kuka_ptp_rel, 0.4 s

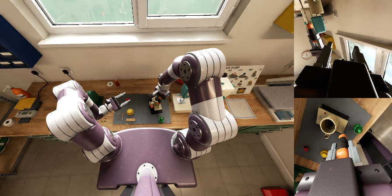R joints -14 9 33 108 0 28 61, 376 -106 260, 2 1 -100, -73 -69 -2, 29. L joints 34 23 72 88 -87 -86 157, 394 145 263, 60 -80 -7, 76 54 35, 54. Torso joints 888. Base. Camera 10 0 889, 52 -1 -86, -2 -100 0

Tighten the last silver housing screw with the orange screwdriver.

R: PTP_REL {A1 0.34, A2 -0.32, A3 0.34, A4 0.32, A5 0.31, A6 -0.65, A7 -51.29}
R: GRIP(0.4)
